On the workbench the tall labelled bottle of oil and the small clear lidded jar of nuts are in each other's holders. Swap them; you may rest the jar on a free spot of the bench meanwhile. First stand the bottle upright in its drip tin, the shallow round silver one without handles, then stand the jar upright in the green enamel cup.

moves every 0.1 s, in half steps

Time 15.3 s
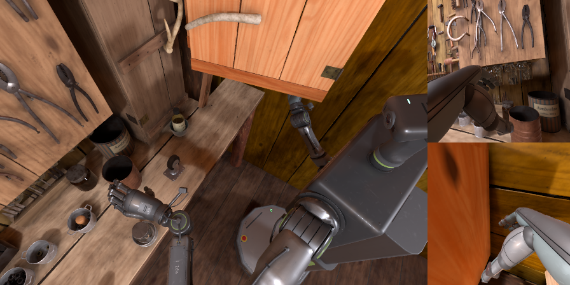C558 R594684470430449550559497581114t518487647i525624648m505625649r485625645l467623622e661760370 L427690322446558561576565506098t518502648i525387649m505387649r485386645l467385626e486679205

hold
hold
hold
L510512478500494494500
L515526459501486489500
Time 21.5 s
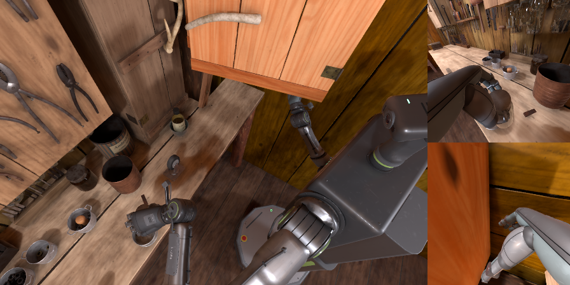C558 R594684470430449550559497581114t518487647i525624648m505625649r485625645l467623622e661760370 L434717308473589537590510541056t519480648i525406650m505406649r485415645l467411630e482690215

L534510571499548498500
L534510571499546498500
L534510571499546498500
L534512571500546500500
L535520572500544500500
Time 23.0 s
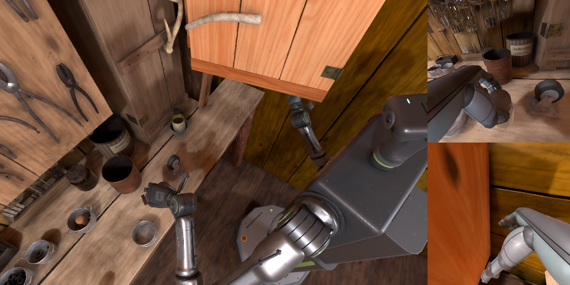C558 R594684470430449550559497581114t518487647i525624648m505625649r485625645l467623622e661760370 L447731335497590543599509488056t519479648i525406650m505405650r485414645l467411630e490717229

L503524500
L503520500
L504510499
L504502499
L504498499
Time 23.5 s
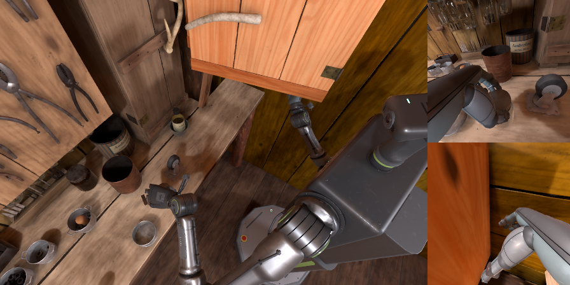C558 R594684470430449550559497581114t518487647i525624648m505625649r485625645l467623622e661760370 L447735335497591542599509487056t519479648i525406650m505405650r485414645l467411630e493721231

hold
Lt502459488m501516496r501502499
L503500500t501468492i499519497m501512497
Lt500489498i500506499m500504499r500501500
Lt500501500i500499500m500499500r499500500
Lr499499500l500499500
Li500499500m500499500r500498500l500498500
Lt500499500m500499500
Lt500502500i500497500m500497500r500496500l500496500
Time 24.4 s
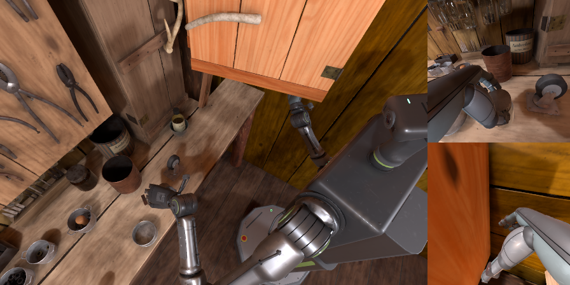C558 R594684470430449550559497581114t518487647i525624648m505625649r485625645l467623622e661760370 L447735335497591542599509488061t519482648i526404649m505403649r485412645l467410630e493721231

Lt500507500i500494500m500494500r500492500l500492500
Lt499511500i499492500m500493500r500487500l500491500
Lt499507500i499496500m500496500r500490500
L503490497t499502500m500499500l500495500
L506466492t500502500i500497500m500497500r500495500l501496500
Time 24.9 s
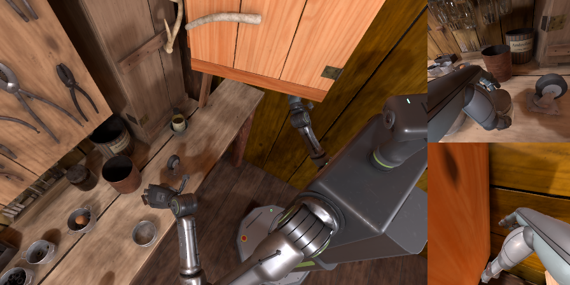C558 R594684470430449550559497581114t518487647i525624648m505625649r485625645l467623622e661760370 L447735335497591542599509488077t518491648i525397650m505397649r485399645l467399630e493721231

L508438491t500505500i500494500m500494500r500493500l500492499
L514420520500496500500t500509500i500491500m500490500r500490500l500490498
L520422554502492499500t500510500i500490500m500489500r500489500l499489496
L523444583503486500500m500493500
L522468594503484500500i500498500m500498500
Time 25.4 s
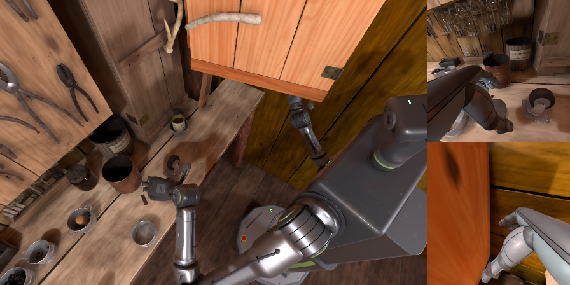C558 R594684470430449550559497580114t518487647i525624648m505625649r485625645l467623622e661760370 L449721341495590543599509492100t518502648i525384650m504384650r485386645l468387627e485720242

L522484597504482499500m500501500
L523490596504480499500
L523492596504478499500
L523492598504476499500
L524492606506476500500
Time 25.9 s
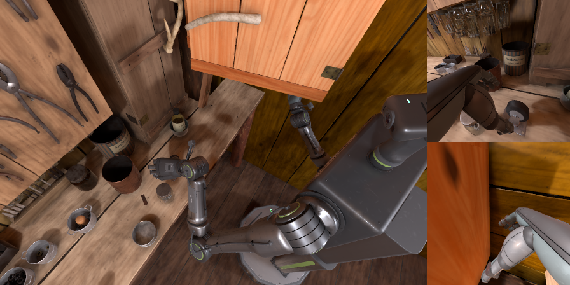C558 R594684470430449550559497580114t518487647i525624648m505625649r485625645l467623622e660760369 L452719362489589545599508507100t518503648i525385650m504385650r485385645l467387627e495737283

L525492610506474500500
L527492619504472502500
L530490624506470500500
L530490632506470500500
L529490633506470500500
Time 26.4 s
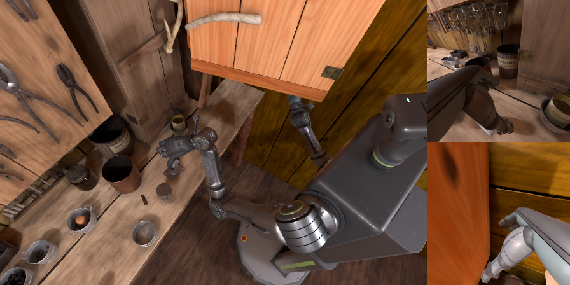C558 R595684471430449550559497580114t518487647i525624648m505625649r485625645l467623622e660760369 L456717388480587545596507528100t518503648i525385650m504385650r485385645l467387627e516740323

L529490633506470500500
L528490631507472502500
L524494627505478503500
L519500618504484502500
L511512596503490500500
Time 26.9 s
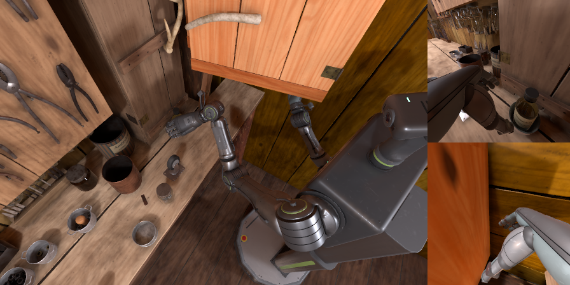C558 R595684471430449550559497580114t518487647i525624648m505625649r485625645l467623622e660760369 L461716416472586543589506546100t518503648i525385650m504385650r485385645l467387627e530729347

L503520571
L498520538
L497510515
hold
hold
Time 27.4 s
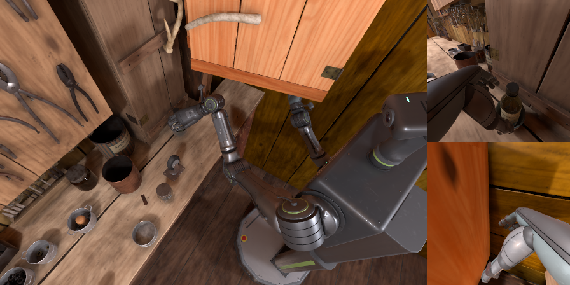C558 R595684471430449550559497581114t518487647i525624648m505625649r485625645l467623622e661760369 L461719426471585543588506548100t518503648i525385650m504385650r485385645l467387627e531725352

hold
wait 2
L499500496
L498498494
L498498494
hold
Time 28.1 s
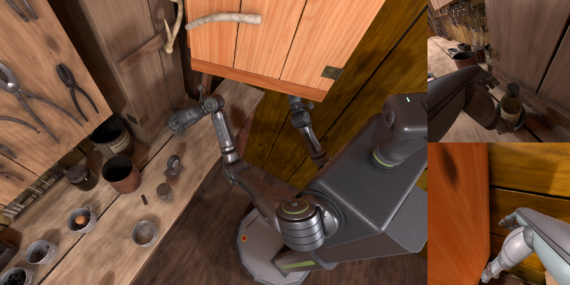C558 R595684471430449550559497581114t518487647i525624648m505625649r485625645l467623622e661760369 L461719426471585544588506548100t518503648i525385650m504385650r485385645l467387627e531725352

hold
hold
L492520509t500498500i500501500m500502500r500503500l500504502
L481544521t500496500i500505500m500504500r500504500
L476562531t500496500i500508500r500504500
L473562530t500496500i500503500m500504500r500504500
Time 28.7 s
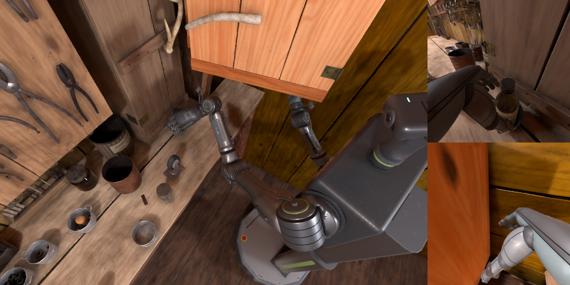C558 R595684471430449550559497581114t518487647i525624648m505625649r485625645l467623622e661760369 L457727430471585543588506548091t518499648i525392650m505389650r485389645l467390629e530725351

L480552525t500496500i500503500m500504500r500505500
L484540519t499500500i500498500m500499500
L492524509t500491501i500505500m500502500
Lt500499500i500499500
Lt500501500i500498500m500500499
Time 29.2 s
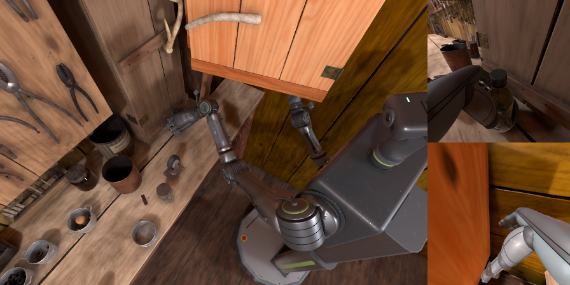C558 R595684471430449550559497581114t518487647i525624648m505625649r485625645l467623622e661760369 L455734434471585544588506548083t518493649i525393650m505392650r485393645l467390629e528725351

R500498497 Lt500491499i500504500m500503499r500503500l500503501
Lt500501500i500499500m500501500r500501500l500504501
Lt500498499i500503499m500505500r500504500l500507501
Lt500499499i500504499m500507500r500506500l500509500
Lt500493500i500509500m500510500r500510500l500510500
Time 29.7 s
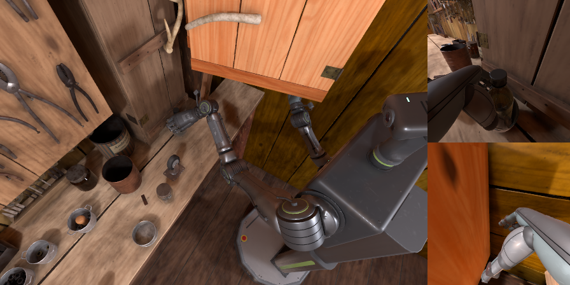C558 R595684471430449550559497581114t518487647i525624648m505625649r485625645l467623622e661760369 L455734433471585544588506548075t518490648i525397649m505398649r485399645l468401630e528725351

Lt500490500i500510500m500511500r500511500l500504500
Lt500495500i500510500m500505500r500505500l500503500
Lt500502500i500505500m500505500r500504500
Lt500497500i500502500m500501500r500502500l500503500
Lt501479498i500508499m500505499r500503500
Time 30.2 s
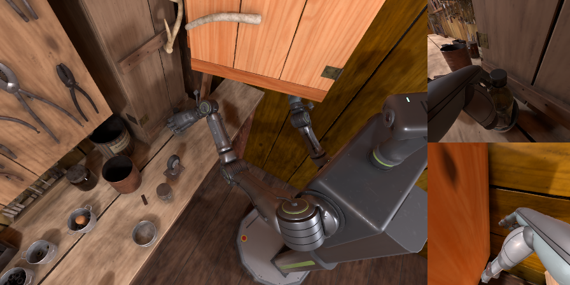C558 R595684471430449550559497581114t518487647i525624648m505625649r485625645l467623622e661760369 L455734433471585544588506548063t518486648i525405649m505406649r485408645l468406630e528725351

L502498499t503463492i500516497m500508498
Lt503458489i500520496m500511497
Lt503463491
Lt503466492i499523496m501515497r500503500l500504500
Lt502471494i499520498m501514498
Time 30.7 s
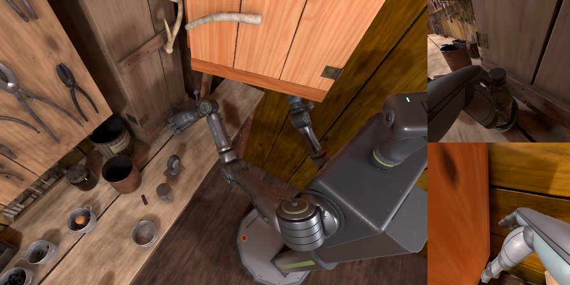C558 R595684471430449550559497581114t518487647i525624648m505625649r485625645l467623622e661760369 L455734434471585543588506548059t518481648i525405649m505404649r485411645l468408630e528725351

Lt502475495i499517498m501511498
Lt502480497i499514499m500510499
Lt501483498i499513499m500509499
Lt501485498i499511499
Lt501485498
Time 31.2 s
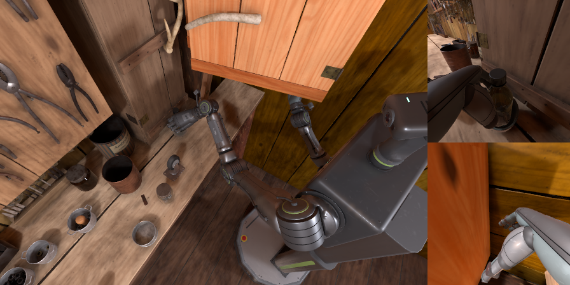C558 R595684471430449550559497581114t518487647i525624648m505625649r485625645l467623622e661760369 L455734434471585544588506548060t518483648i525405649m504405649r485412645l468410630e528725351

Li500510499
hold
hold
L503468497t503473495i499516498m501511498
L503434497t504459489i499523495m501515496
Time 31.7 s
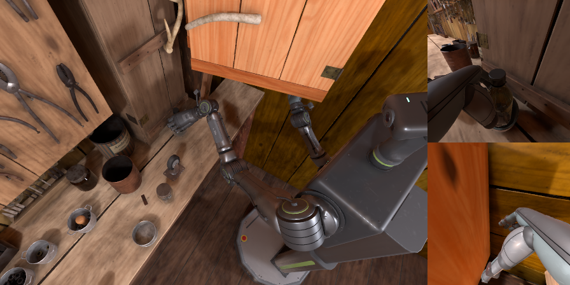C558 R595684471430449550559497581114t518487647i525624648m505625649r485625645l467623622e661760369 L455733434471585543588505548059t518482648i525406650m505405650r485412645l468410630e528725351

L503396497501502502500i499524495
L500378487501504502500t504457488i499525495m501516496r500502500l500501500
L488388461500510500500
L469414432500514500500
L448448405500516500500
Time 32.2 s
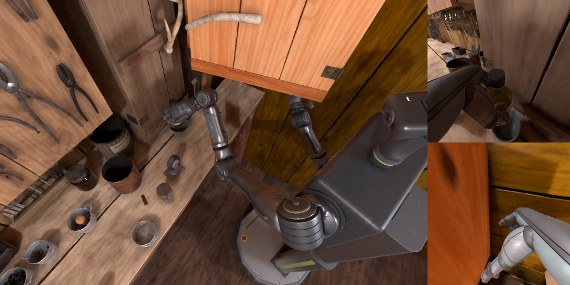C558 R595684471430449550559497581114t518487647i525624648m505625649r485625645l467623622e661760369 L452711427473585545590506542058t518482648i525406649m505405649r485414645l468411630e521720353

L432472392500516500500
L426480385500516500500
L427480383499516498500
L434476383497514500500
L441476382498514501500
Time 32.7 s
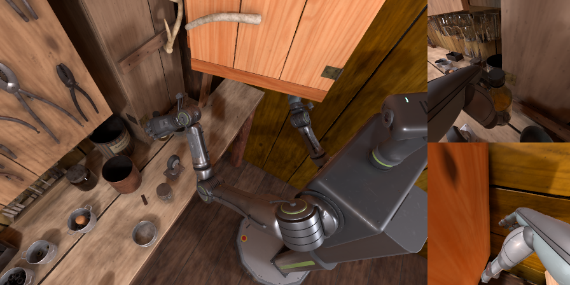C558 R594684470430449550559497581114t518487647i525624648m505625649r485625645l467623622e661760369 L437707403479585548595505532058t517482648i525406649m505405649r485414645l468411630e501724332

L450478377498512501500
L458480373500510500500
L464482371499508498500
L471484370499506498500
L478486369
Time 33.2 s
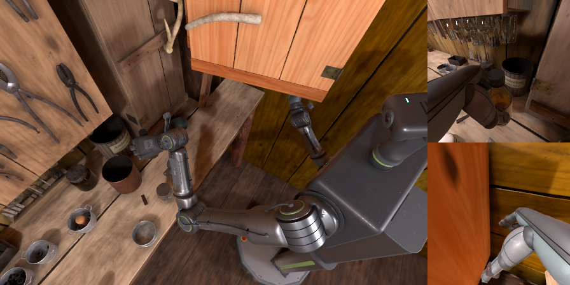C558 R594684470430449550559497581114t518487647i525624648m505625649r485625645l467623622e661760369 L429704376483586549597505525058t517482648i525406649m505405649r485414645l468411630e482722302

L482490368
L488492368500496500500
L492496367497492500500
L495500368497486500500
L496502369497482500500t505458488
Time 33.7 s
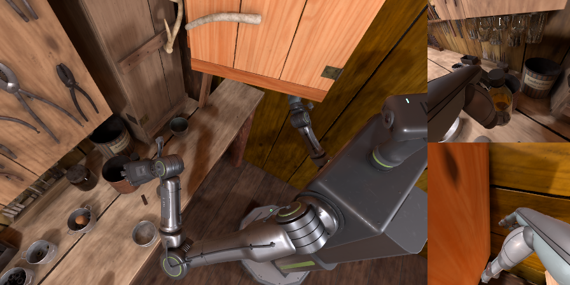C558 R594684470430449550559497581114t518487647i525624648m505625649r485625645l467623622e661760370 L426704347480586547595506530058t517482648i525406649m505405649r485414645l468411630e473713266

L498506371500478500500
L501508371500472500500
L502512370499466498500
L505516370499462498500
L507520373497460500500
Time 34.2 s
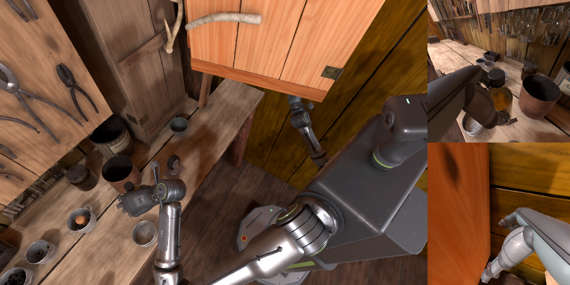C558 R594684470430449550559497581114t518487647i525624648m505625649r485625645l467623622e661760370 L425708319470586542586505551058t518482648i525406649m505405649r485414645l468411630e474699234

L512524375497458500500
L515530382497460500500
L517534394499462498500
L515536416500468500500
L512534440500474500500
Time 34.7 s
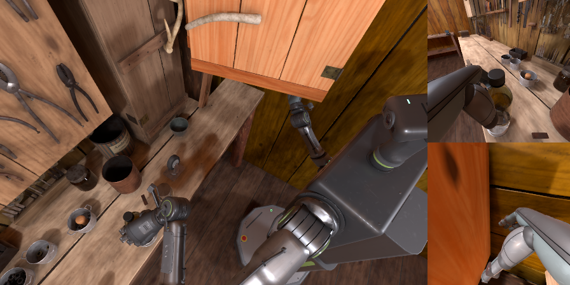C558 R594684470430449550559497581114t518487647i525624648m505625649r485625645l467623622e661760370 L428716295460586532568505573058t518482648i525406649m505405649r485414645l468411630e480688217

L507524465
hold
hold
hold
hold
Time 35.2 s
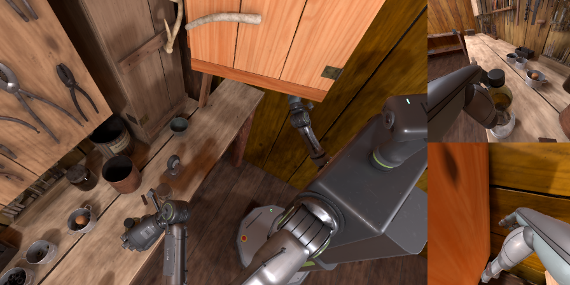C558 R594684470430449550559497581114t518487647i525624648m505625649r485625645l467623622e661760370 L428719292459586529565505576058t518482648i525406649m505405649r485414645l468411630e482690215

hold
hold
L508494501
hold
hold
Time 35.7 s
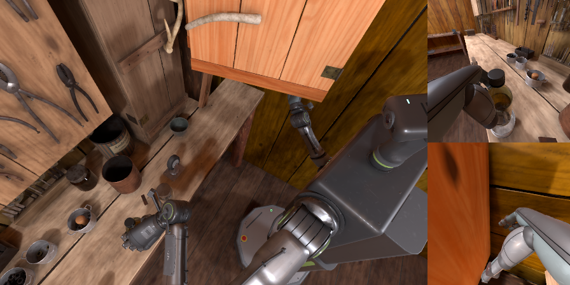C558 R594684470430449550559497581114t518487647i525624648m505625649r485625645l467623622e661760370 L428719292459586529565505576058t518482648i525406649m505405649r485414645l468411630e482690215

hold
hold
L504520499
L503544497
L503564497
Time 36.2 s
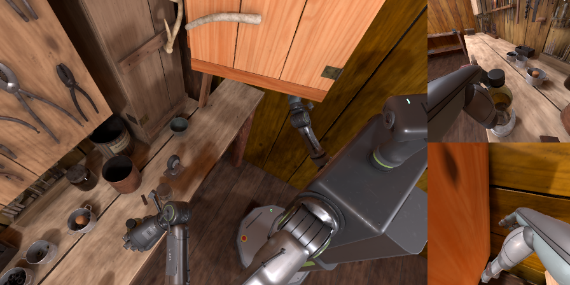C558 R594684470430449550559497581114t518487647i525624648m505625649r485625645l467623622e661760370 L428724292459586529565505576058t518482648i525406649m505405649r485414645l468411630e484694215

L503564497
L506554498
L506540498
L506520500
hold
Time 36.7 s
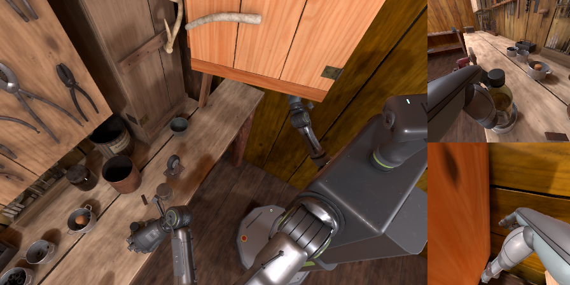C558 R594684470430449550559497581114t518487647i525624648m505625649r485625645l467623622e661760370 L428734292459586529565505576058t518482648i525406649m505405649r485414645l468411630e491708217

hold
hold
hold
L503498497t502478496i499513498m500509498
Lt499500500i500501500m500501500
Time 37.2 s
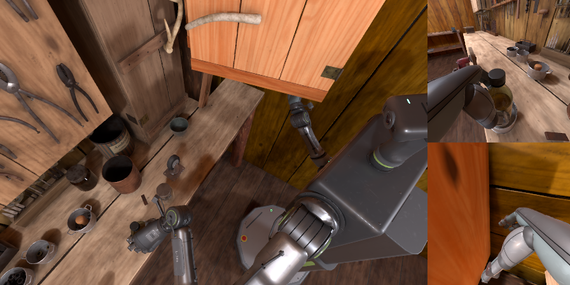C558 R594684470430449550559497581114t518487647i525624648m505625649r485625645l467623622e661760370 L428734292459586529565505576059t518482648i525406649m505405649r485414645l468411630e492708217

Lt500501500i500499500m500499500r500499500l500499500
L503498500
Lt500499500i500499500m500499500r500498500l500498500
Lt500499500i500499500m500499500r500498500l500498500
Lt500504500i500495500m500495500r500494500l500494500
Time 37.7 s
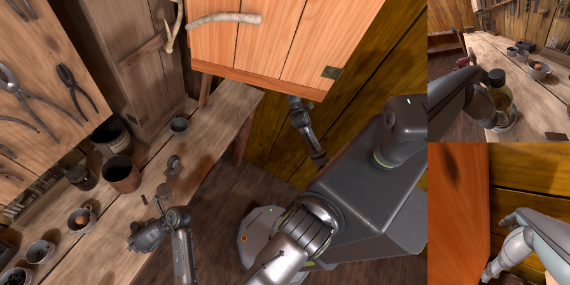C558 R594684470430449550559497581114t518487647i525624648m505625649r485625645l467623622e661760370 L428734292459586529565505576064t518485648i525403649m505403649r485412645l468409630e492708217

Lt500509500i500491500m500491500r500488500l500489500
Lt500508500i500493500r500487500l500488500
Lt500503500i500497500m500497500
L509498489502504506500t500501500i500499500m500499500r500495500
L524498472506512516500t500503500i500496500m500496500r500494500l500495499
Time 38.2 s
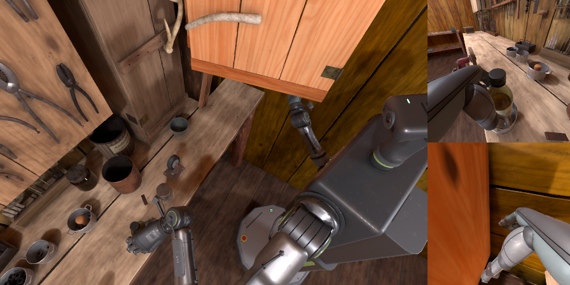C558 R594684470430449550559497581114t518487647i525624648m505625649r485625645l467623622e661760370 L429734291458585530566506575079t518492648i525395649m505395649r485397645l468396630e492708216

L537500458509522523500t500507500i500492500m500492500r500491500l499493498
L546500453513528528500t500509500i500490500m500490500r500490500l499491497
L552502459516530528500i500494500m500494500
L555504469518530527500i500499500m500499500
L561508479516532525500
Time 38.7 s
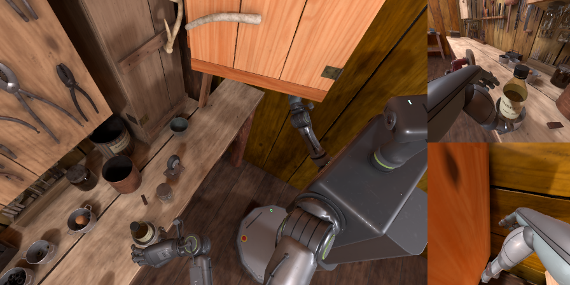C558 R595684470430449550559497581114t518487647i525624648m505625649r485625645l467623622e661760370 L438735284450572548578514561098t518502648i525386650m504386650r485386645l467386627e506695195

L568510487516532525500
L575512502515534524500
L578508523512536521500
L574506553510538518500
L561506582504536515500
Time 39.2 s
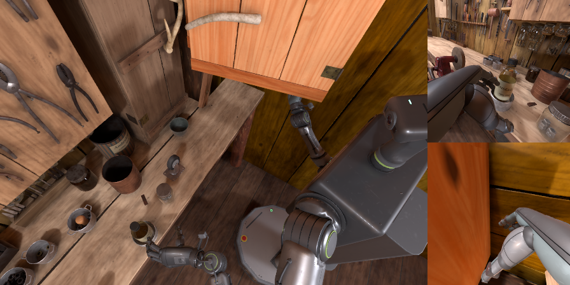C558 R595684470430449550559497581114t518487647i525624648m505625649r485625645l467623622e661760370 L453736289455559567589523540097t518502648i525387650m504387650r485386645l467386627e527699185

L544506604499534508500
L521504621496530501500
L501494628494528492500
L480482627490526485500
L465464616485524479500
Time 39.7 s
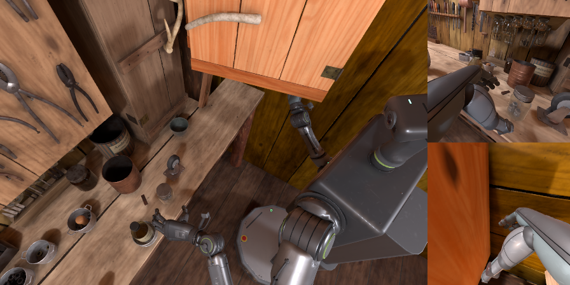C558 R594684470430449550559497581114t518487647i525624648m505625649r485625645l467623622e660760370 L455736315471563572596521520097t518502648i525387650m504387650r485386645l467386627e527719199

L455446599479522476500
L456434572474522475500
L463428542469520479500
L473436520466518484500
L486454514465516490500
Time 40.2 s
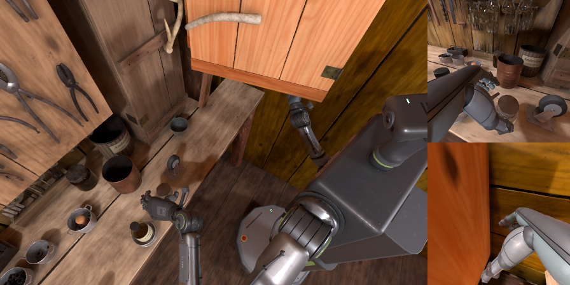C558 R594684470430449550559497581114t518487647i525624648m505625649r485625645l467623622e660760370 L447725327492579560600508503097t518502648i525387650m504387650r485386645l467386627e493703211

L495474512472512495500
L501488510482508497500
hold
hold
hold
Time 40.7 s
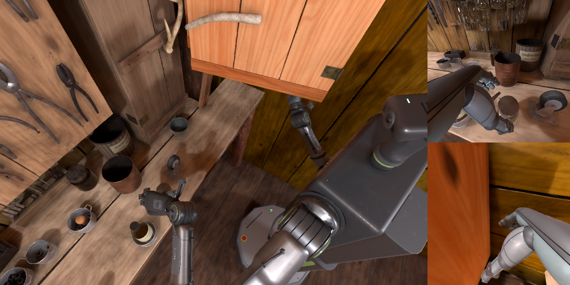C558 R594684470430449550559497581114t518487647i525624648m505625649r485625645l467623622e661760370 L447723328497586552600505498097t518502648i525387650m504387650r485386645l467386627e486699216

L504498499
L504506505t500498500i500502500m500502500r500502500l500503501
L503524516t500496500i500504500m500504500r500504500l500504502
L501540526t500496500
L502548530t500496500i500504500m500504500r500504500l500503501
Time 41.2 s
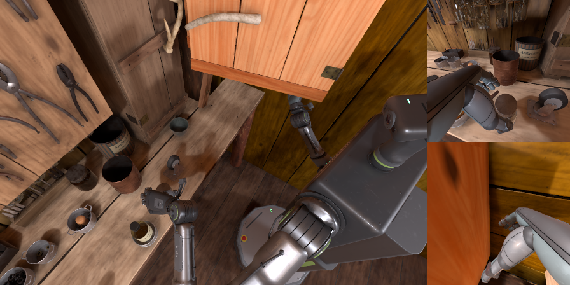C558 R594684470430449550559497581114t518487647i525624648m505625649r485625645l467623622e661760370 L447728331497585552600505498090t518498648i525391650m505391650r485390645l467389628e488706219

L502546530t500496500i500504500m500504500r500504500l500503501
L502538524t500499500i500499500m500500499
L504526517t500491500i500503500m500502499
L505514509t499500500i500500499m500501500
Lt500497500i500501500
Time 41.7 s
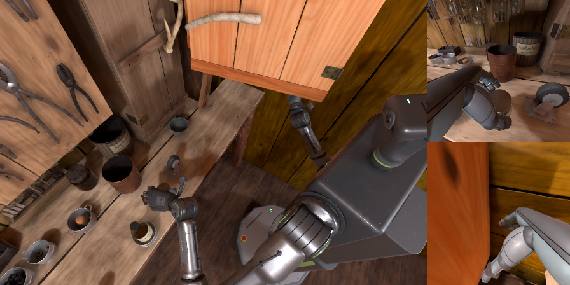C558 R594684470430449550559497581114t518487647i525624648m505625649r485625645l467623622e661760370 L447735335497585552600505498081t518492648i525394649m505394649r485393645l467392629e494720227

L503498500t500502500i500501500m500501500
Lt500498500i500504500m500503500r500502500l500505501
Lt500494500i500507500m500506500r500506500l500509501
Lt500491500i500509500m500509500r500509500l500511500
Lt500490500i500510500m500511500r500510500l500509500
Lt500501500i500501500m500502500l500502500
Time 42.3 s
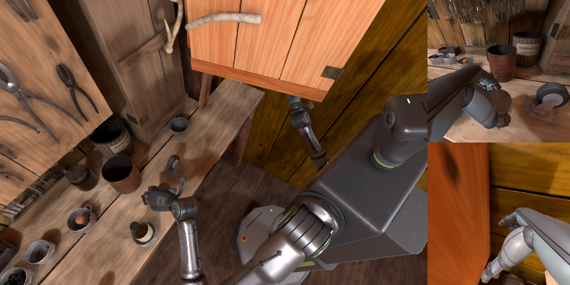C558 R594684470430449550559497581114t518487647i525624648m505625649r485625645l467623622e661760370 L446735335497585552600505498063t518485648i525404649m505403649r485402645l467404630e494721228

Lt500492499i500505500m500502500r500506500l500502500
Lt501477497i500512499m500505499
Lt503461491i499521497m500511498r500503500l500502500
Lt503461490i499522496m500512497l500501500
Li499525495m501515497r500502500l500502500
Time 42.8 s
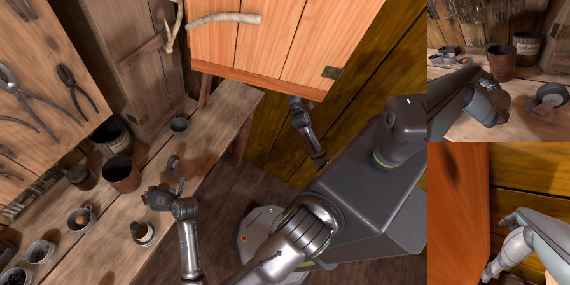C558 R594684470430449550559497581114t518487647i525624648m505625649r485625645l467623622e661760370 L446735335497586552600505498056t518479648i525405649m504404649r485408645l467406630e494721228

Lt503466491i499523496m501514497r500504500l500504500
Lt502470493i500520497m501513498
Lt502475494i500517497m500511498
Lt501479496i500515498m500510499
Lt501482497i499513499m500509499
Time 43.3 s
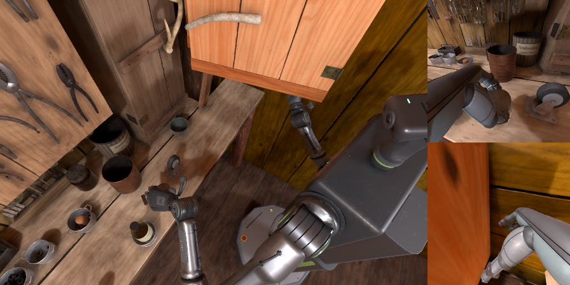C558 R594684470430449550559497581114t518487647i525624648m505625649r485625645l467623622e661760370 L446735335497586552600505498057t518480648i526406649m504405649r485412645l467410630e494721228

Lt501483497
Lt501484498m501508499
L500490503t502476495i499516497m501510498
L490470516500496500500t503462490i499523495m501513497
L476450539500490500500t504458488i499524495
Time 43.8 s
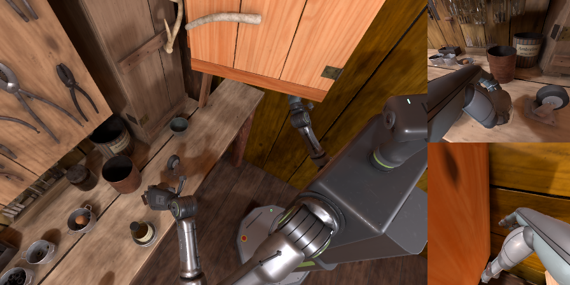C558 R594684470430449550559497581114t518487647i525624648m505625649r485625645l467623622e661760370 L445733336496585552600505499056t518481648i525408649m505406649r485412645l467410630e493720229

L460442568500482500500t504457488i499524495m500515497r500502499l500502500
L451448591498478501500
L449460609498476501500
L454466618498474501500t504458487r500505499
L459468622497476500500
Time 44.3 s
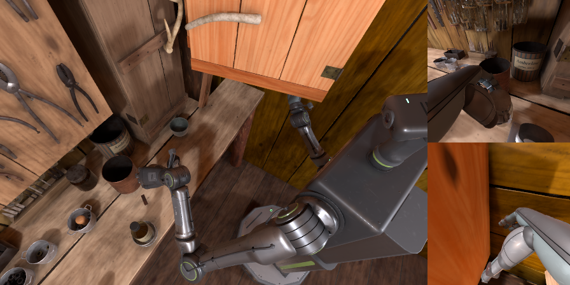C558 R594684471430449550559497581114t518487647i525624648m505625649r485625645l467623622e660760370 L433724357488586550599505515056t518480648i525408649m504406649r485414644l467412630e487729262

L470466622497478500500
L484464626498482501500
L501464628498484501500
L518468629498488501500
L535472628498492501500
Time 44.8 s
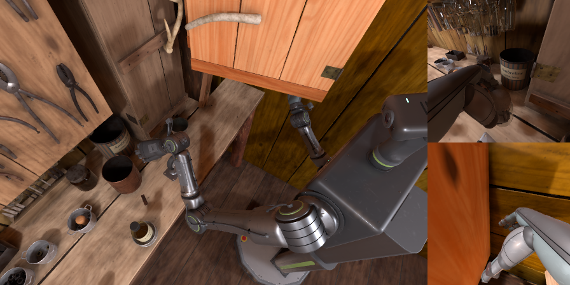C558 R594684470430449550559497580114t518487647i525624648m505625649r485625645l467623622e660760369 L430717384483587547596504527055t519480648i525408649m504406649r485415644l467412630e491730304

L548474624498494501500
L557474620498494501500t502458487
L564476616498494501500
L570478614498494501500
L570476614498492501500
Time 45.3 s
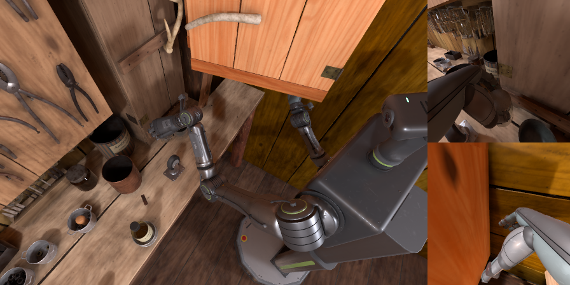C558 R595684470430449550559497580114t518487647i525624648m505625649r485625645l467623622e660760369 L442713411481587545595505531055t519480648i525408649m504406649r485415644l467412630e505726334

L569476612498492501500
L565478607500492500500
L558490595500494500500
L544508573500496500500t501458487i499525495m502515496
L530520548
